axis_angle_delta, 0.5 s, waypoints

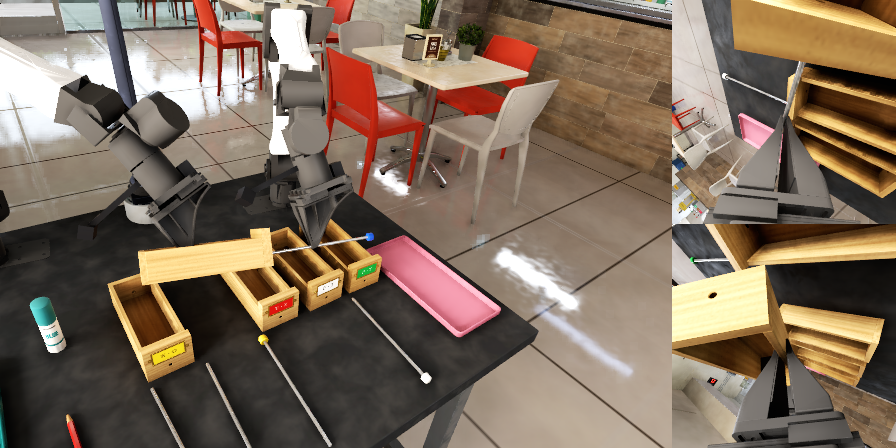R 339 8 949, 52 45 -72, -82 4 -57, 6. L 389 209 947, 50 18 -85, -86 4 -50, 3. Camera 922 -90 1402, -70 45 -56, 49 87 9

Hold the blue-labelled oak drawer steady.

right gripper: 0.0
left position: -0.1 -2.7 0.1; rotation: -0.70 0.13 -0.70 1.2; gripper: 0.0
